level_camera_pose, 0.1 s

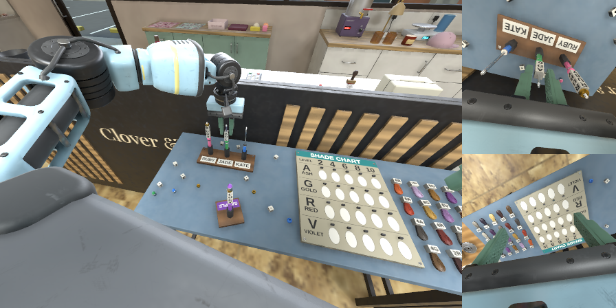R 384 207 116, 1 100 0, -92 0 38, 110. L -16 391 474, 0 100 0, -99 0 16, 22. Base. Head 22 47. Camera 1387, 0 73 68, 100 0 0
R596552279501600500408500538110 L496598368500600500401500516022 B500500500 E500500

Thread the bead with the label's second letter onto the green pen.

L496598368500600500401500516031
